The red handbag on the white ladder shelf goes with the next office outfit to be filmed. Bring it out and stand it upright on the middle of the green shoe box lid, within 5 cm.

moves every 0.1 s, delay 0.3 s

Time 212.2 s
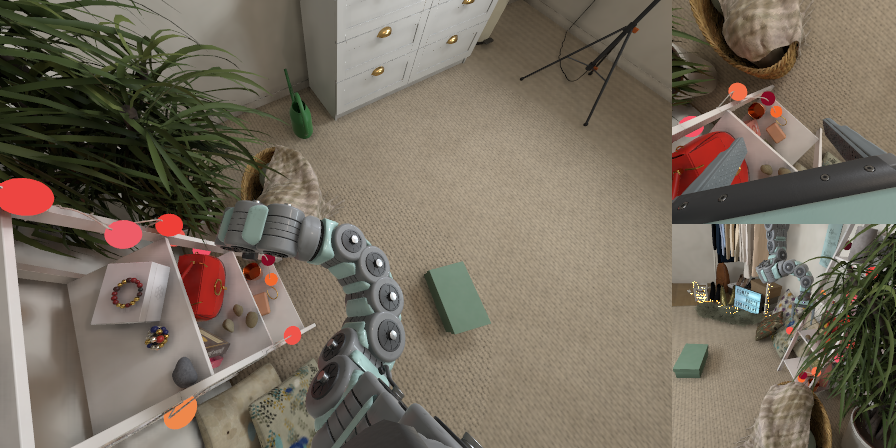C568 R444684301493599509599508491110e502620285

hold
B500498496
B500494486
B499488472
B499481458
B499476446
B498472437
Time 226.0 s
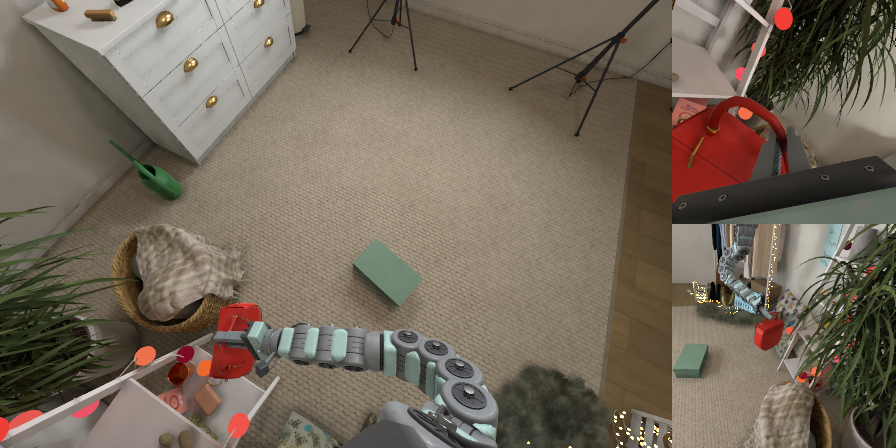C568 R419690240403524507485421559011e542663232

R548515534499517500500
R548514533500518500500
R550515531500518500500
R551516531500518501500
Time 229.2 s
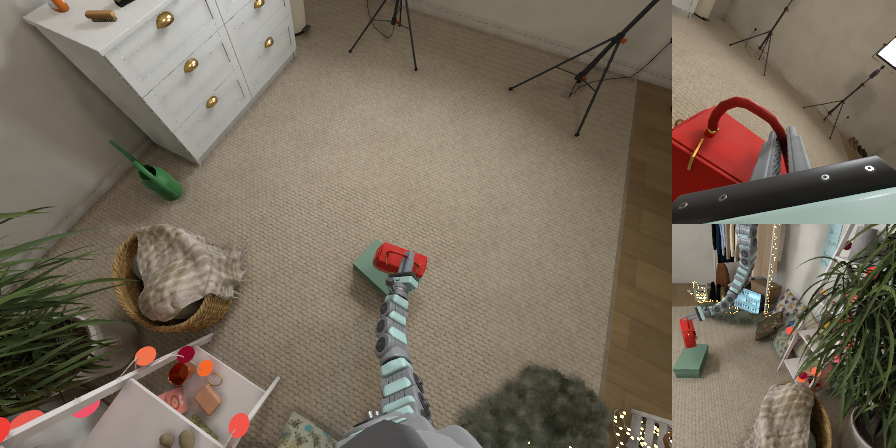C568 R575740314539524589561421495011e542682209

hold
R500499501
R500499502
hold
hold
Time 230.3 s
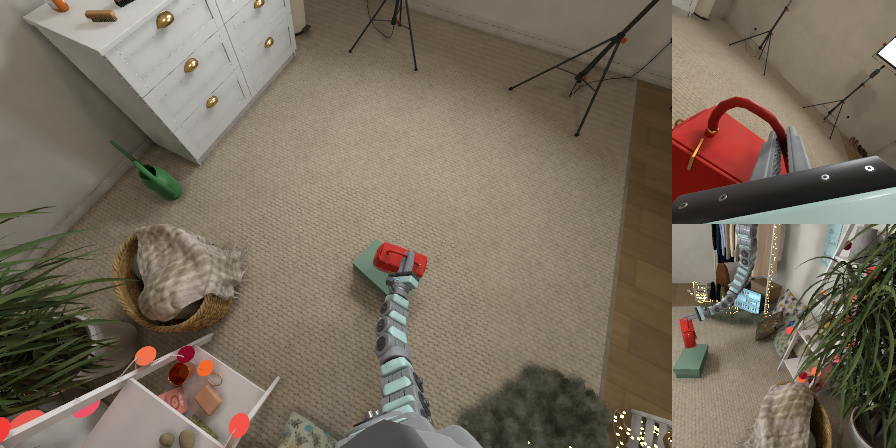C568 R575740314539524589561421495011e542682209

R500525500e500523503
R500523501e500522502
R500521501e500521500
R500519500e500521498
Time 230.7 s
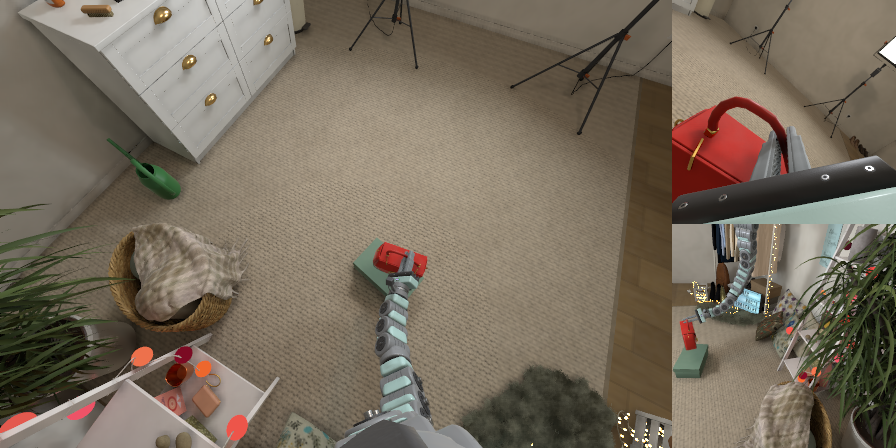C568 R575740314539524589561421495011e542683210

R500520500e500521499
R500520500e500521500
R500518501e500520499
R500518501e500520498
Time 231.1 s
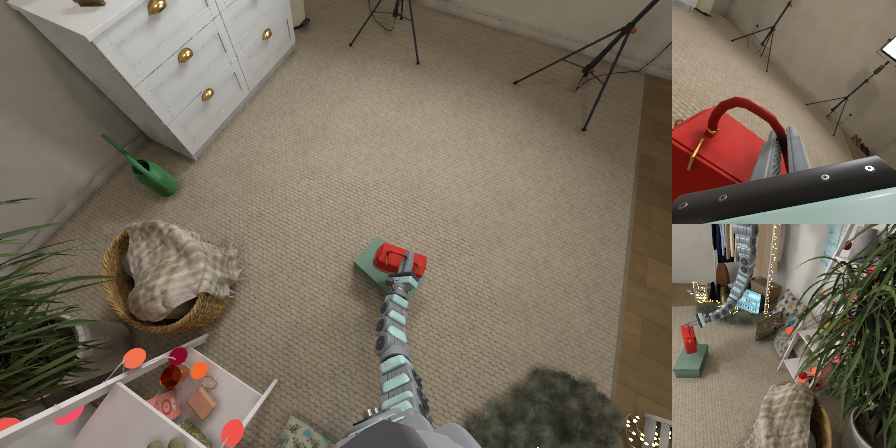C568 R575742314539524589561421495011e542683211

R500518500e501520498
R500514500e502518495
R500506501e501512496
R501500500
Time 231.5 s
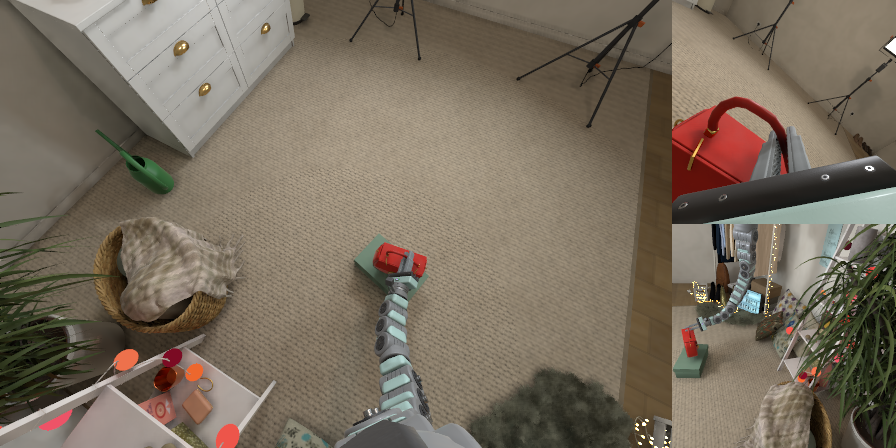C568 R575741314539524589561421495011e542683211

hold
hold
hold
hold
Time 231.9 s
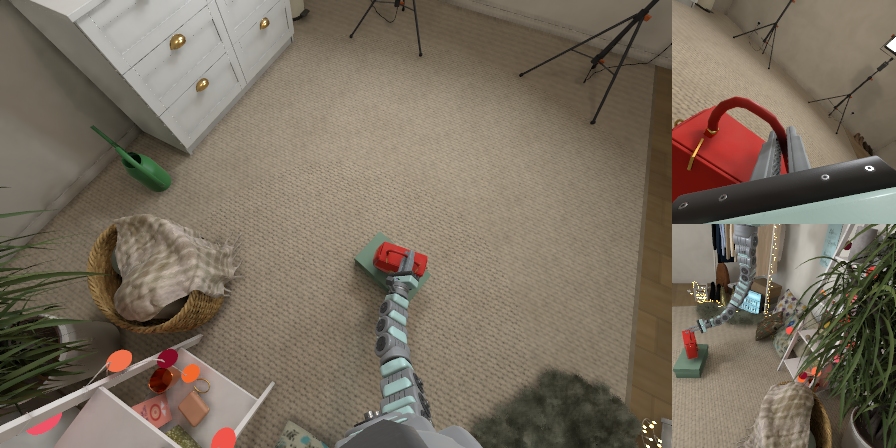C568 R575739314539524589561421495011e542682209

R500501501
R500502501
R500503501
R500503500
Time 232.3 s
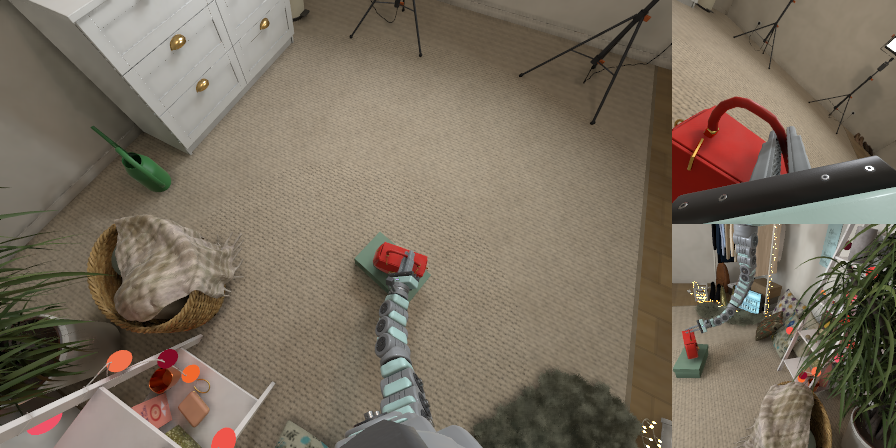C568 R575740314539524589561421495011e542682209

R500503500
R500502501
R500502501
R500503501
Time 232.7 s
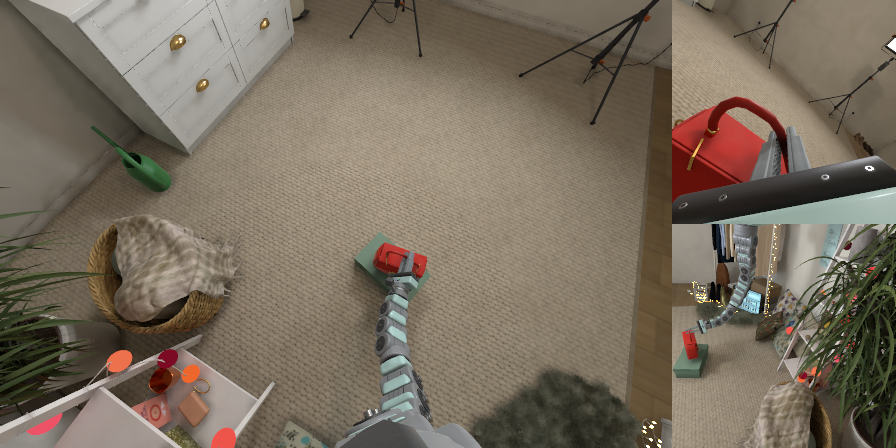C568 R575741314539524589561421495011e542683210

R500503500
R500503499
R501504499
R500505499
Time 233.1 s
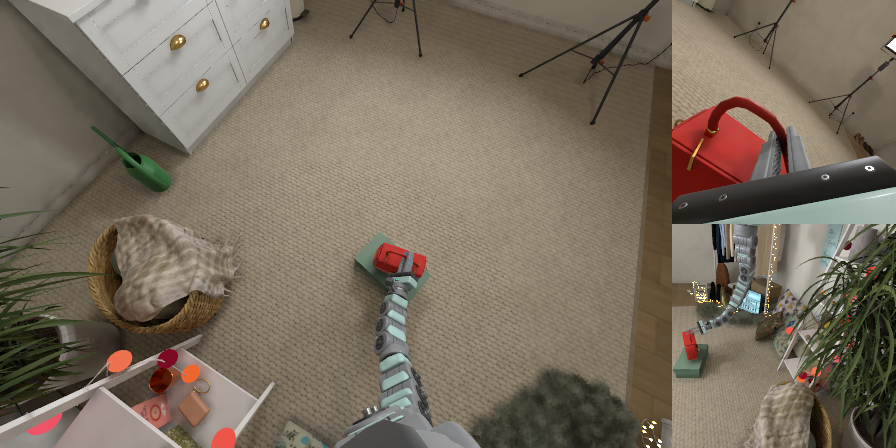C568 R575743314539524589561421494011e542683212

R499499500
R498498500
hold
hold
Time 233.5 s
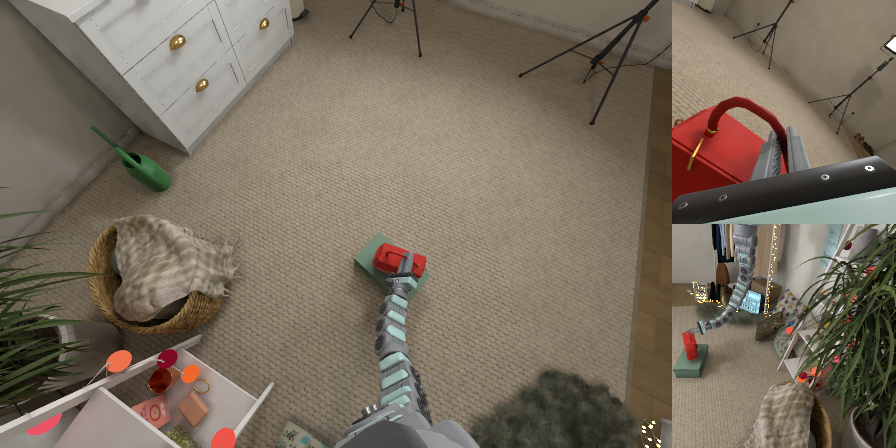C568 R575743314538523589561421494011e541684212

hold
hold
R500500500
R500502501500500500529
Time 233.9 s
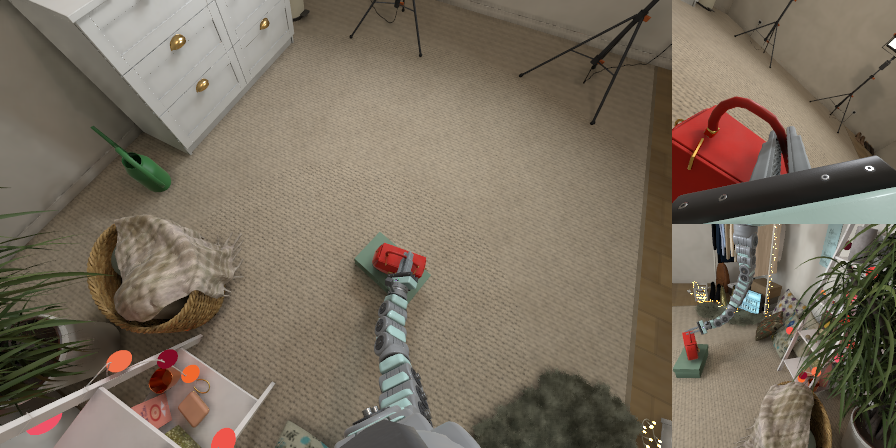C568 R575743314538524589562421495011e542683211

R500503501
hold
R499502500
hold
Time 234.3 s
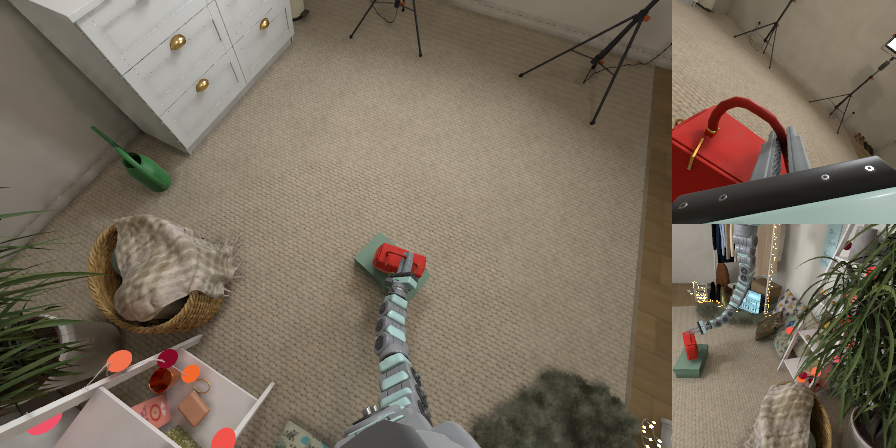C568 R575743314539524589561421495011e542684212

hold
hold
hold
R500500499
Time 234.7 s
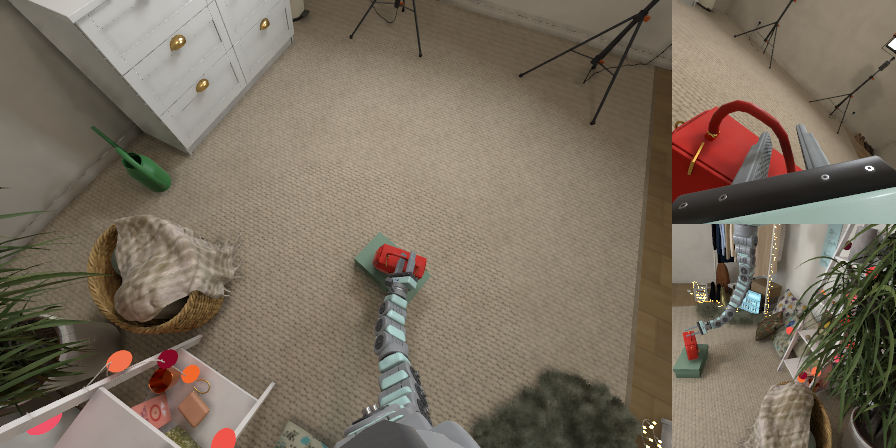C568 R575744314538524589561421495040e541684212

R498499495
R495498488
R491497477
R486494468501500500540
R483488462501500500540
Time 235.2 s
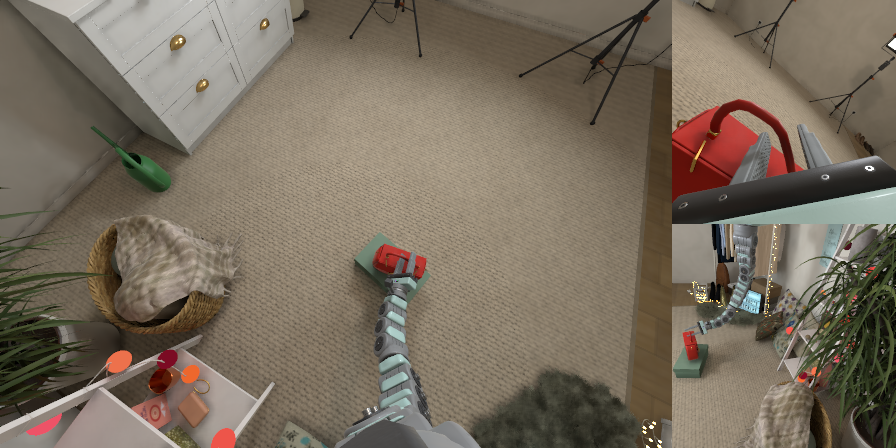C568 R574743312539524589561421495040e541684211

R483484458500500500540
R483481462501500500540
R486482467501499500540
R490486478501499500540
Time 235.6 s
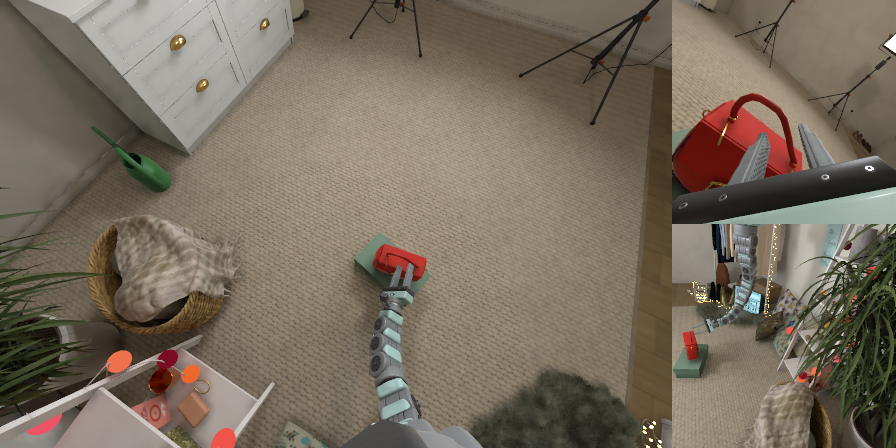C568 R568740299539524589561421495047e539682197

R494491487501499500540
R497496495
hold
hold
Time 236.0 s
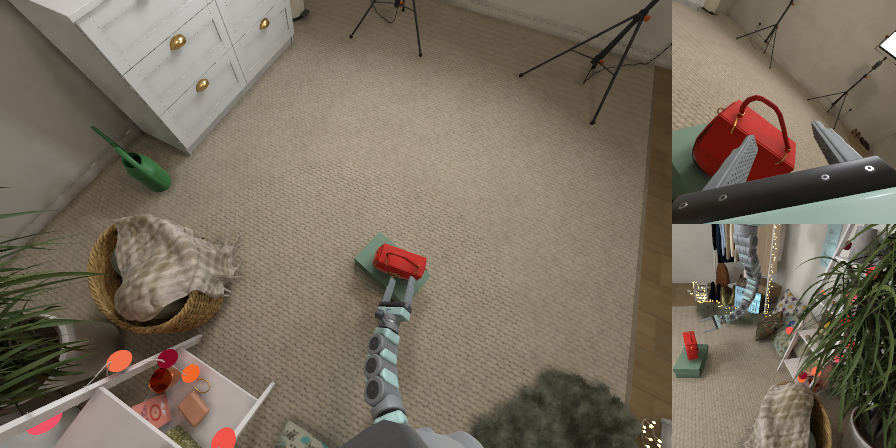C568 R563733286539525589562422495083e536677181

hold
hold
hold
hold
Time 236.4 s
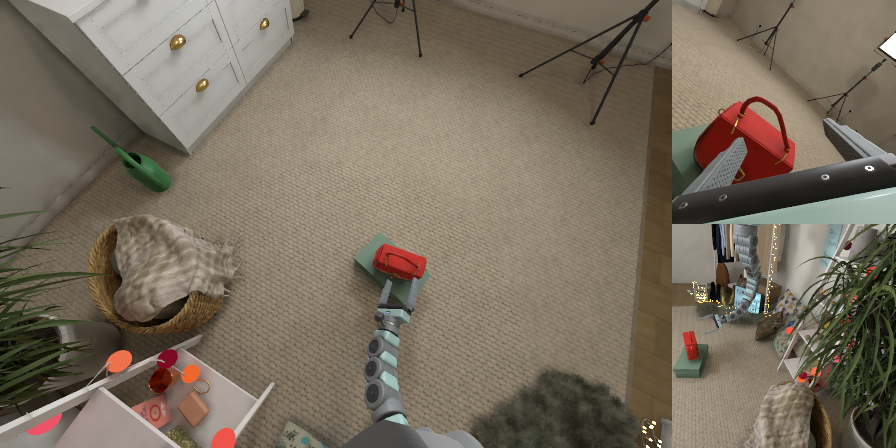C568 R562733285539524589562421495110e536676180

R500500499
hold
R500500499
hold
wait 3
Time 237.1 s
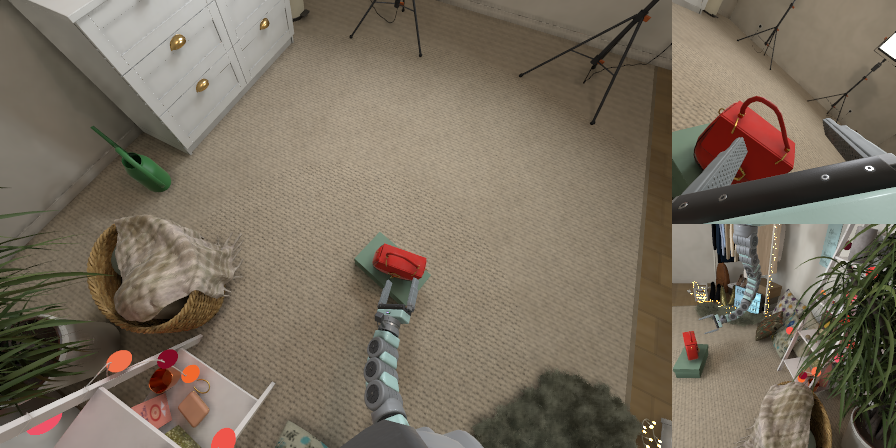C568 R563733285539524589562421495110e537676179

hold
hold
hold
hold
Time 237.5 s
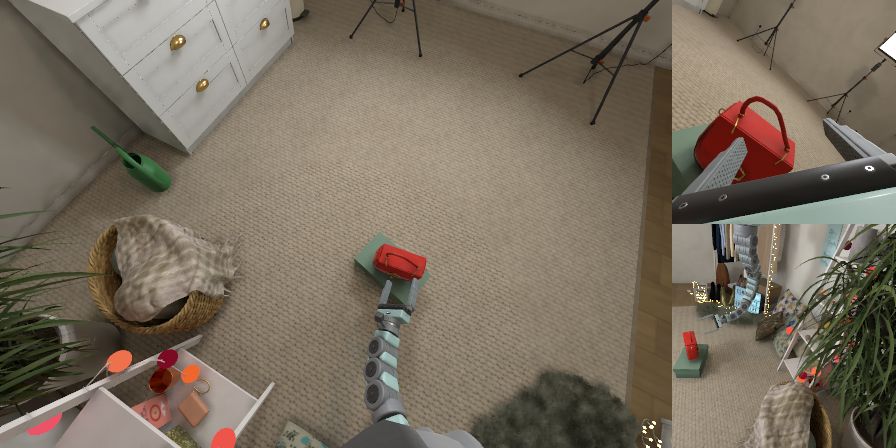C568 R562733285538524589562421495110e537676179

hold
hold
hold
hold
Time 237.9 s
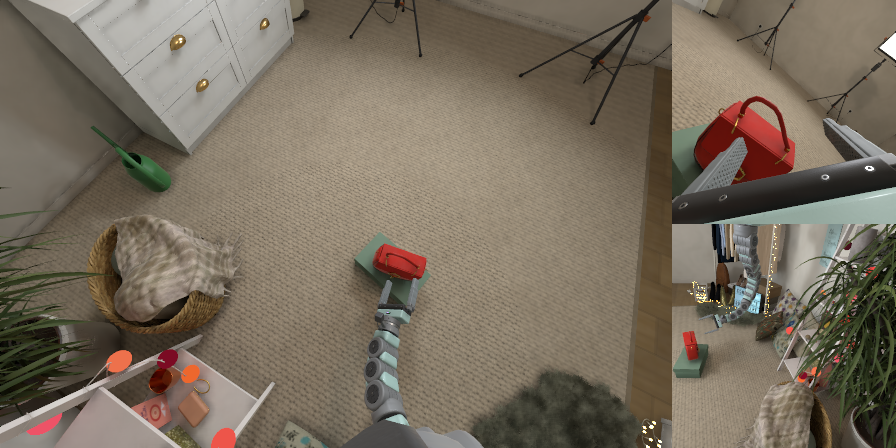C568 R562733285538524589562421495110e537676179

done
